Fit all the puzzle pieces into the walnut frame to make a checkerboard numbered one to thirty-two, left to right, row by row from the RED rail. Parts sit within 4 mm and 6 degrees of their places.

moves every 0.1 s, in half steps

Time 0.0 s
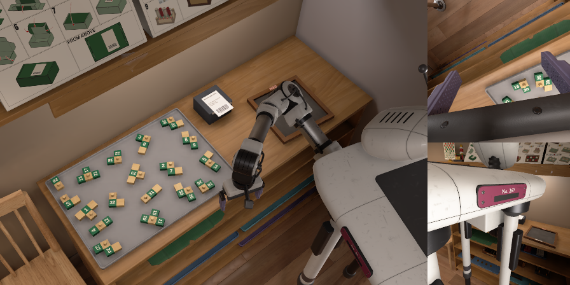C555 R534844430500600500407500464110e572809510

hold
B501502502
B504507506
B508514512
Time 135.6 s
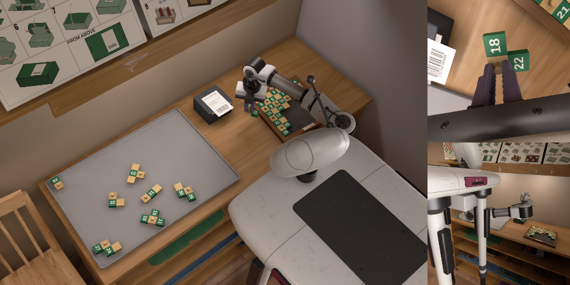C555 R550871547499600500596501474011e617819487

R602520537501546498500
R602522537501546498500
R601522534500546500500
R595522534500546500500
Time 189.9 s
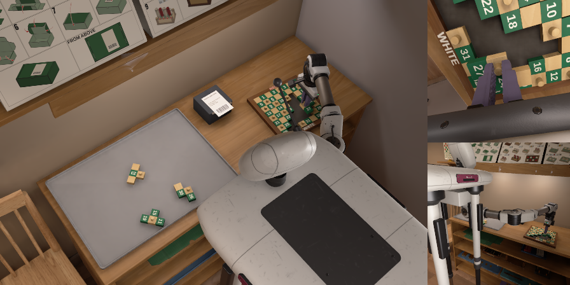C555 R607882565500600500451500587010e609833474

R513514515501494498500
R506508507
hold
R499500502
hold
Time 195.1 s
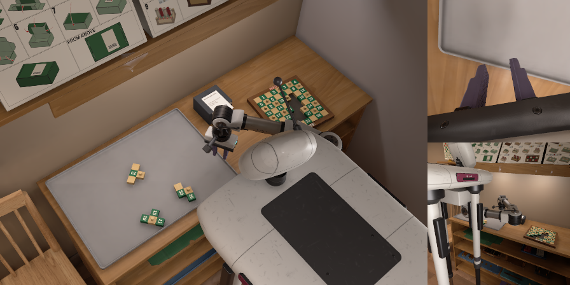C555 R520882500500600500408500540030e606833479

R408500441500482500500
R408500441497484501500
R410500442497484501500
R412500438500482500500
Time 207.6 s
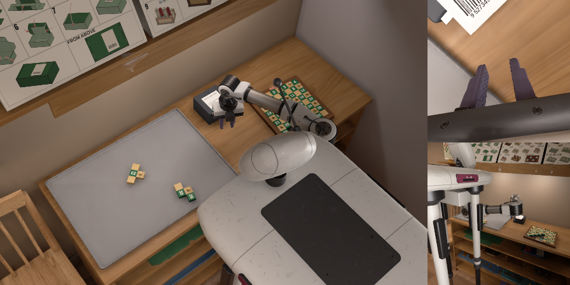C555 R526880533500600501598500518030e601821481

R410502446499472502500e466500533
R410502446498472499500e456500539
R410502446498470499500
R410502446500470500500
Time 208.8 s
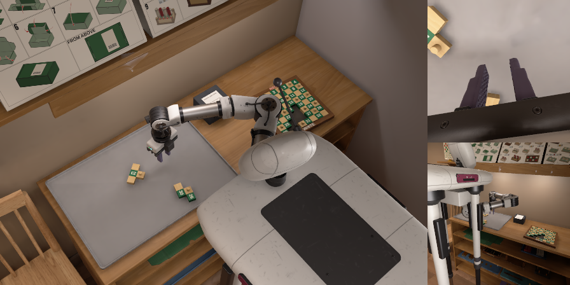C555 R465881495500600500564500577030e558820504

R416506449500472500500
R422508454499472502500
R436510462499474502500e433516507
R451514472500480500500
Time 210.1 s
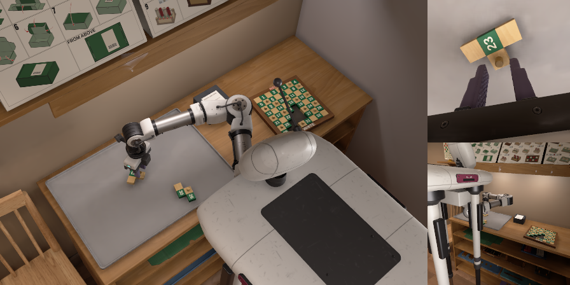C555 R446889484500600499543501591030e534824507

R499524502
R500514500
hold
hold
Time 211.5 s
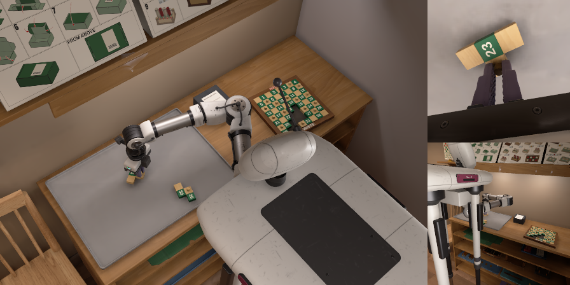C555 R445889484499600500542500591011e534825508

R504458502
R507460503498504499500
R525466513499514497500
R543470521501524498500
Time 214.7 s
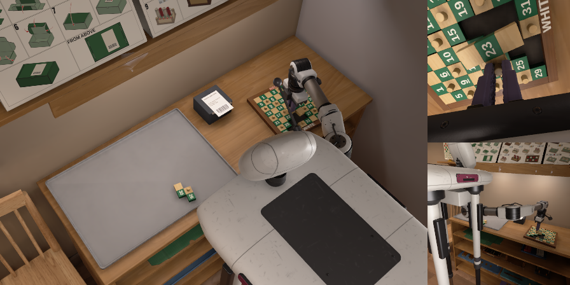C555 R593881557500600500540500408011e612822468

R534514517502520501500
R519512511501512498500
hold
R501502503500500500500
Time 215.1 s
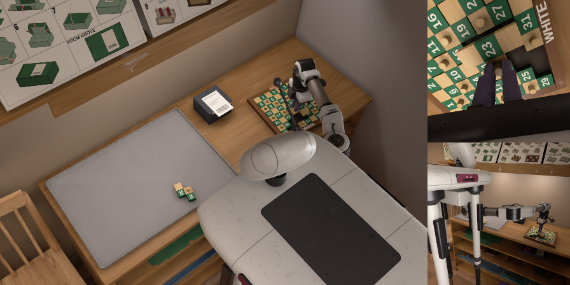C555 R596883559500600500532500405011e612824470

R500502500
hold
R500502500
R502512501
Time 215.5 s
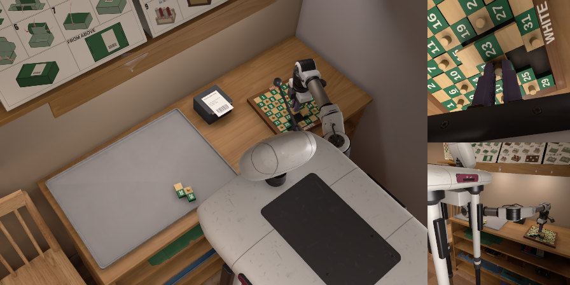C555 R596883560500600500533500406011e612824470

R502522501
R503524499
R501520498
R500516500
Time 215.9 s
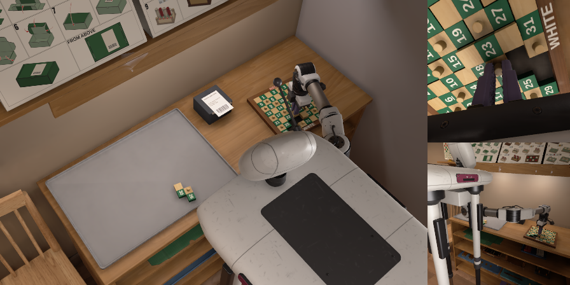C555 R597888559500600500533500406011e612826470

R499516502
R499516502
R500514500
hold
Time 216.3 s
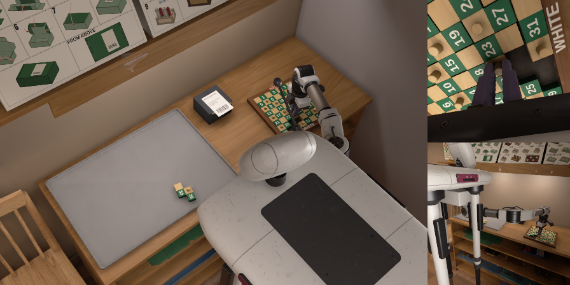C555 R597891560500600500533500406011e612828470

R500502500
hold
hold
R500500500500500500520
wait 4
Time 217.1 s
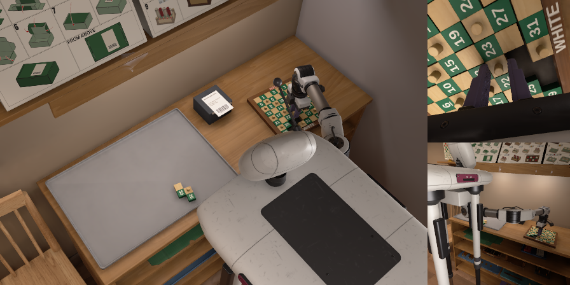C555 R597892560500600500533500406030e612828470

hold
hold
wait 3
R500486500
R497472497500498500500
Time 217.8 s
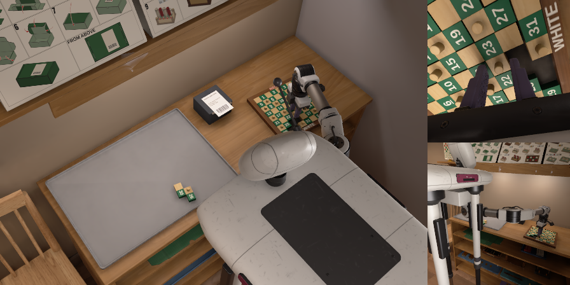C555 R597889560500600500533500406031e612827470

R484464486500492500500
R469466475500482500500
R450472460500472500500
R434480446500466500500
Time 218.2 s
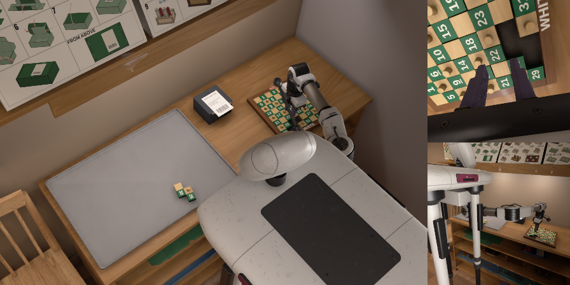C555 R590884554500600500544500410031e614823466

R423488437500464500500
R417496432499464502500
R416500429499462502500
R413500430499462502500
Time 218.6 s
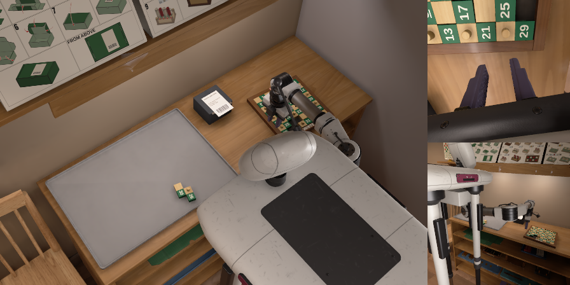C555 R573882540500600501567500426031e617820459

R413500430499462502500e504500491
R413502430498462499500e500502500
R412500432498462499500
R412500432499464502500
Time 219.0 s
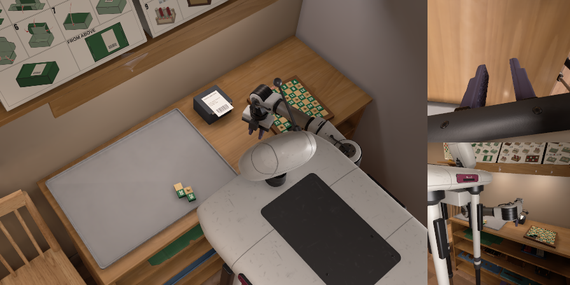C555 R552882523501600501587500451031e617819458

R412500432499464502500
R411500434497462501500
R411500434497462501500
R411500434499462502500
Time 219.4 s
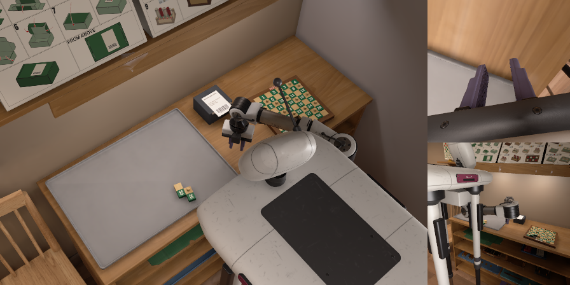C555 R533882508500600500597500477031e614818464

R411500434500462500500
R411500434500464500500e459502558
R413500435499464502500e451504561
R413500435499462502500
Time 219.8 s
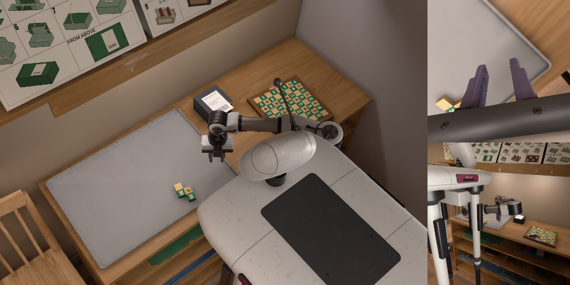C555 R516882495500600501600500502031e605817476

R415500431499462502500
R418502428498464499500
R429502429498464499500
R439504431499464502500
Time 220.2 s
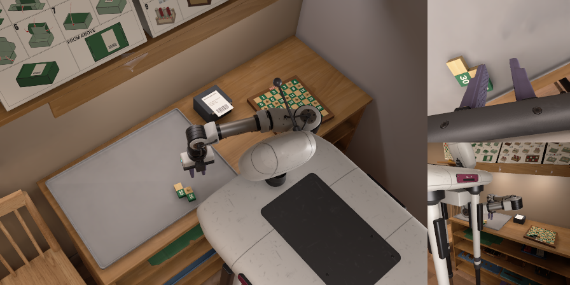C555 R497882478501600500594499533031e589815490

R453508439499468502500
R465512451499474502500
R479514469500482500500
R488514484500490500500
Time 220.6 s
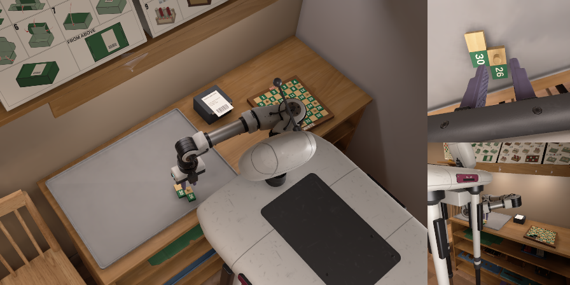C555 R491885468500600501587499549031e577815497

R494508493
R499504497
hold
hold
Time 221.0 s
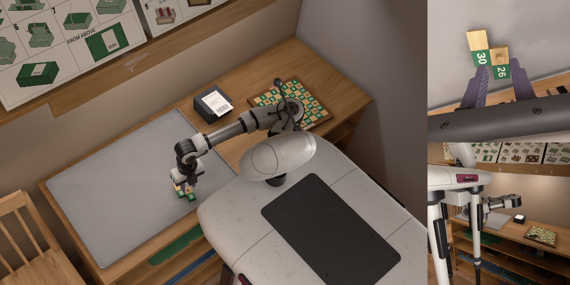C555 R490886468500600500587500549031e576815497

R500512504
R499526506
R498530504
R499524502
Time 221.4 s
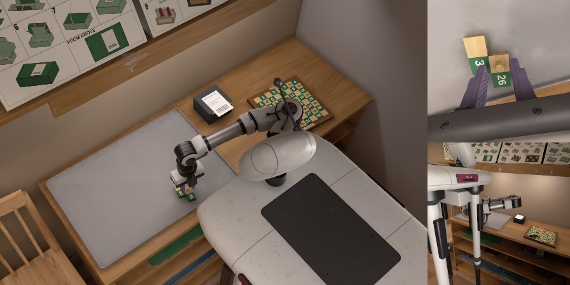C555 R490891469500600500587500549031e575817498

R500514500
hold
hold
R500500500500498500469
hold
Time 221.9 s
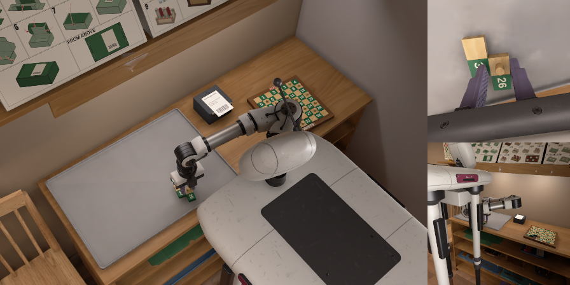C555 R490892469500600500587500549031e575818499

hold
hold
hold
hold
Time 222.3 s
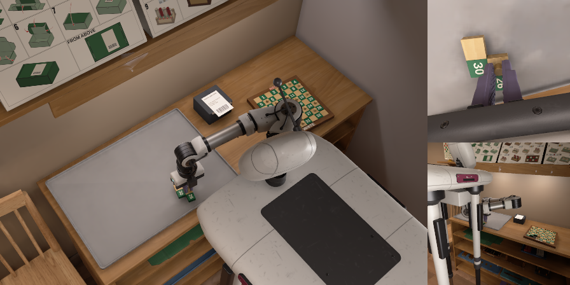C555 R490892469500600500587500550011e575818499

hold
hold
R500486500
R502470501e509494495
R503458503
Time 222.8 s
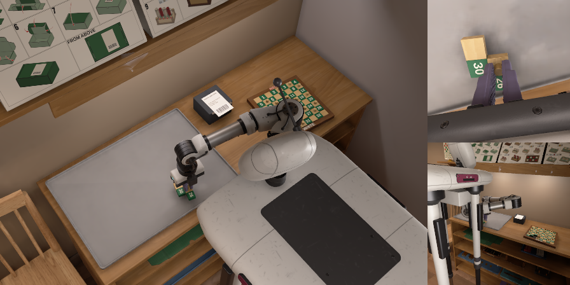C555 R491888469500600500587500550011e576817498

R506456507500496500500
R514462522500488500500
R528472541498478499500
R544482557498468499500
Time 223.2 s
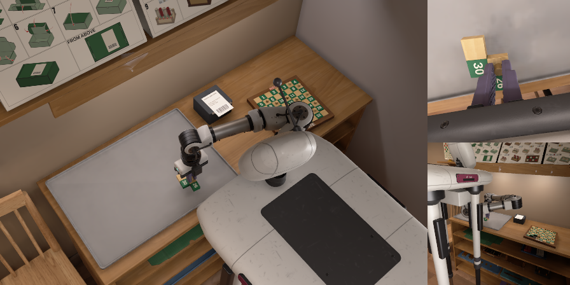C555 R494881474500600500582500558011e582816494

R559490568500464500500
R570496573502462501500
R578500575500460500500
R585500569500460500500
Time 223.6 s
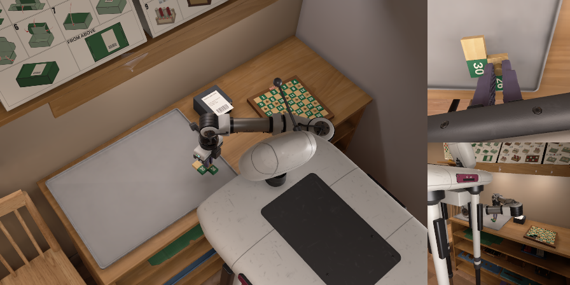C555 R511880491500600499559501581011e600823483

R590500562500460500500
R594500560500460500500
R594500560501460498500
R593500561503460499500e540530446
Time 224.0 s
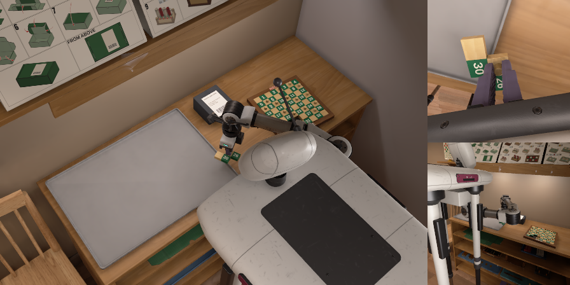C555 R531879505500600500533500594011e613829469

R591500561500460500500e536528450
R593500561500460500500
R593500561501460498500
R590500562501462498500
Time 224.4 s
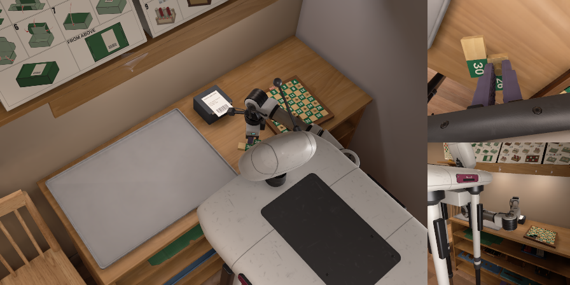C555 R551879518500600499504501600011e619833459

R590500564500462500500
R590500564502460501500
R591500565503460499500
R590500564501460498500
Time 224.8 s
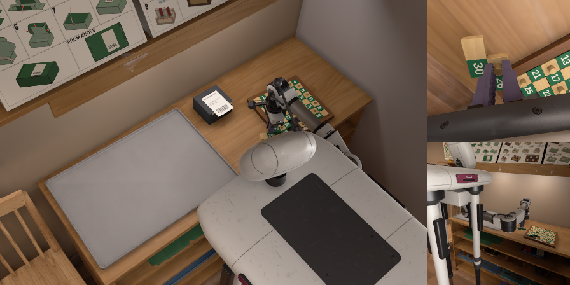C555 R571880532500600500475500597011e620835457

R587500565501460498500
R583502564503460499500
R575504558503460499500
R562508548501466498500
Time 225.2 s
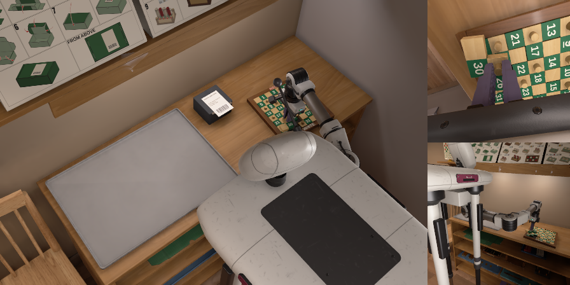C555 R588880545500600500448500585011e619835459

R546510538501472498500
R528512526500480500500
R516512514500488500500
R506508507
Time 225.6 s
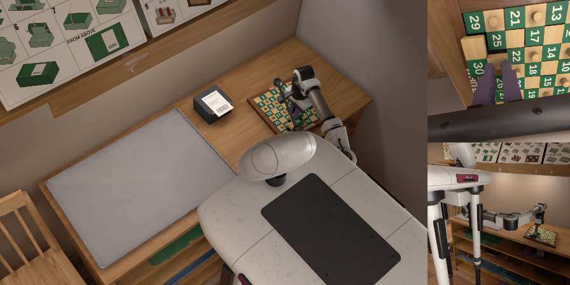C555 R594883550500600499438500578011e617835462

hold
R500500500
hold
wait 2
R502512501
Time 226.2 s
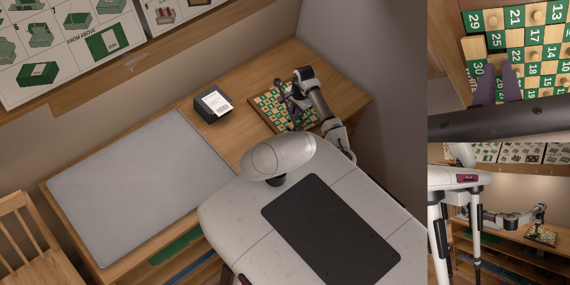C555 R594883550500600500438500578011e617836462

R503524499
R503524497
R501520498
R500518500
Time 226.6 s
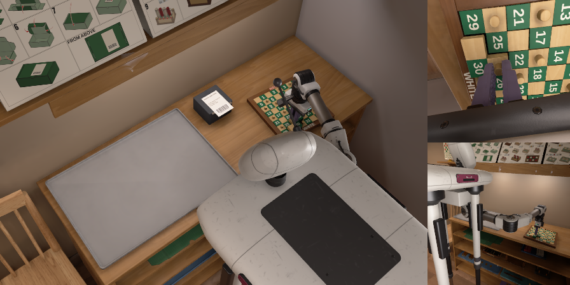C555 R595888550500600499438500578011e618838462

R500518500
R500514500
R500512500
hold
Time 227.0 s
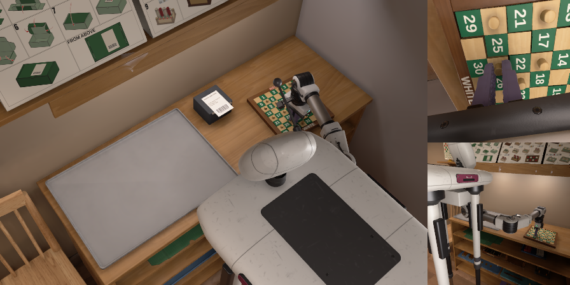C555 R595891550500600500438500578011e618839462

hold
R498500499
hold
R500500500
hold
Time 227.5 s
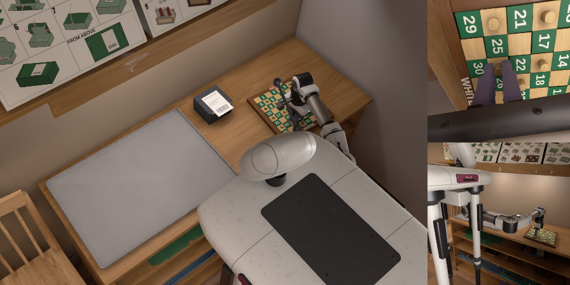C555 R595892550500600500438500578011e618840462

R500500500500500500520
hold
hold
hold
hold
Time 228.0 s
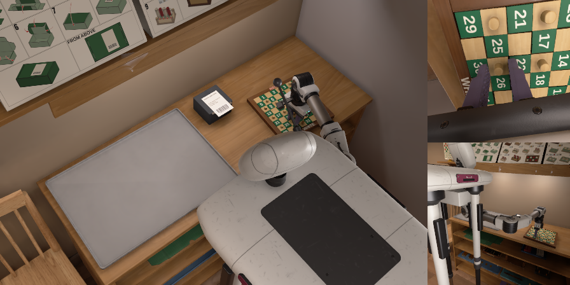C555 R595892550500600500438500578031e618840462

hold
hold
hold
R498486499
R494470495
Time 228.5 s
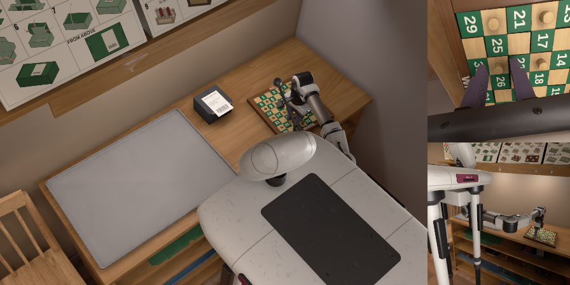C555 R594889550500600500438500578031e618839462

R484450486
R472436474500500500540e506474487
R454432460500500500540e508470482
R440436449500502500540e508448477
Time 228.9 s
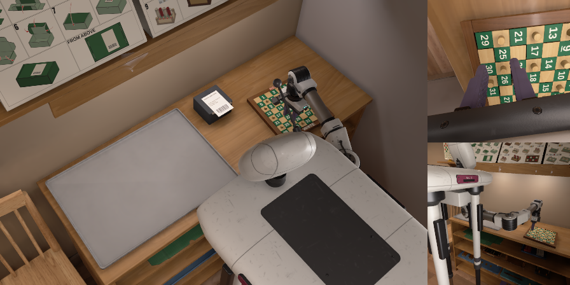C555 R587876543500600500438500578031e619834459

R430442440500500500540e507442475
R425452433498500499540
R420460433497500501540
R420466433499500502540e498448479
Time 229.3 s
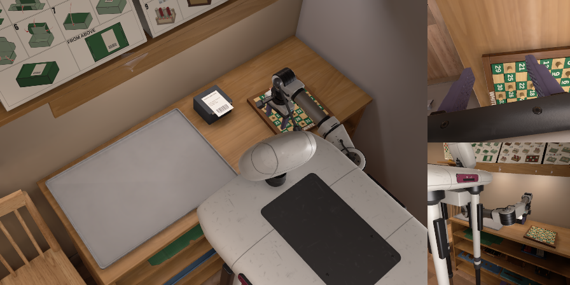C555 R570866529501600500438500578071e620824454

R419472431499500502539e496442479
R416476427
R416480429
R416484429
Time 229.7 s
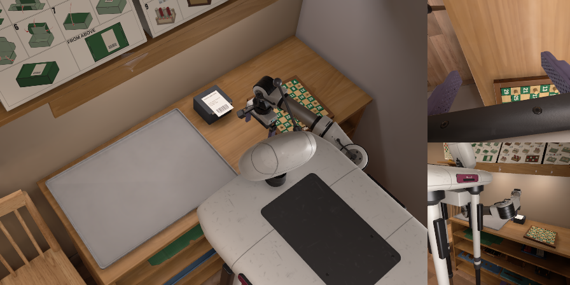C555 R555861515501600500438500578110e619814451

R416488429
R417490430
R425494438e483490528
R436498447e482494529
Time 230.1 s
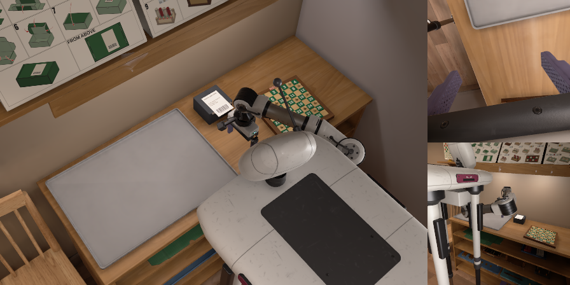C555 R536859499501600500438500578110e616810455

R455500462e486494522
R473498477e490494513
R487500490
hold
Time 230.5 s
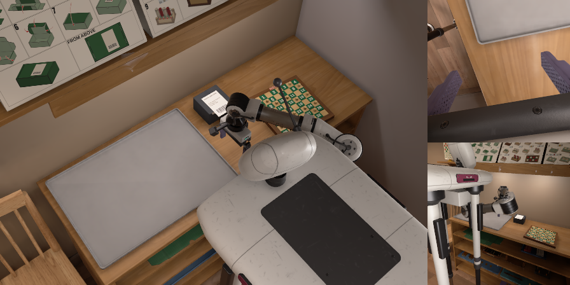C555 R531859494500600500438500578110e614809458

R500500500500500500500
hold
hold
hold
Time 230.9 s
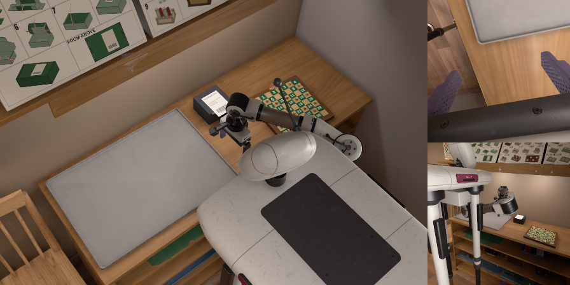C555 R531859494500600500438500578110e614809458

hold
hold
hold
hold
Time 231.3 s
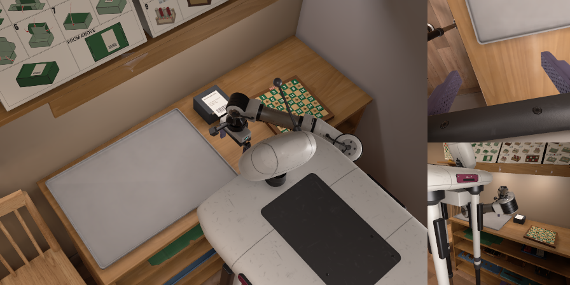C555 R531859494500600500438500578110e614809458

done
